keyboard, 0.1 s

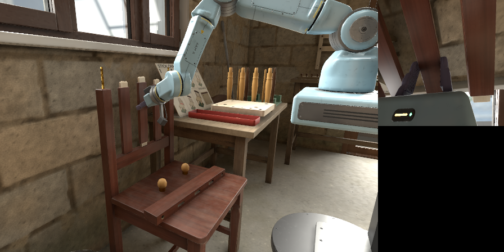R -181 150 845, -75 49 45, -51 0 -86, 43. Camera 892, 0 25 97, 100 -1 0

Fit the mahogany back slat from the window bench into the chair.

> a1 f3 x9
